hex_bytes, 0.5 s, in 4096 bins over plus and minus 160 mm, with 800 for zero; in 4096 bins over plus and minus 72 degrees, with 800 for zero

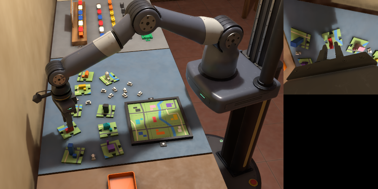R -283 858 864, 1 100 0, -56 1 83, 25. Base. Camera 1768, 0 64 76, 100 1 0

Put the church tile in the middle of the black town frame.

8048089A8800800800C50800800800
